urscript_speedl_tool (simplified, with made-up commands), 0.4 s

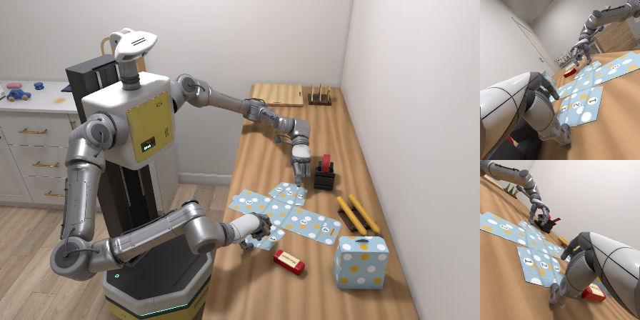R 48 797 774, 42 87 26, 74 -50 46, 37, tips 13 15 128, 16 89 129, 7 47 80, -11 44 71. L 203 796 1042, -2 87 -49, 4 50 87, 38, tips 13 -14 128, 16 -88 129, 7 -47 80, -11 -44 72. Base. Camera 1643, -1 55 83, 100 1 0

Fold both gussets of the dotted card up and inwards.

right: speedl(in_tool([0.006, 0.009, -0.001, 0.00, 0.00, 0.00]), a=5)
right: rq_move(156)
right: set_thumb([0.000, 0.000, 0.000])
right: set_index([0.000, 0.000, 0.000])
right: set_middle([0.000, 0.000, 0.000])
right: set_ring([0.000, 0.000, 0.000])
left: speedl(in_tool([0.003, -0.010, 0.000, 0.00, 0.00, 0.00]), a=5)
left: rq_move(158)
left: set_thumb([0.000, 0.000, 0.000])
left: set_index([0.000, 0.000, 0.000])
left: set_middle([0.000, 0.000, 0.000])
left: set_ring([0.000, 0.000, 0.000])
set_base([0.000, 0.000, 0.000])
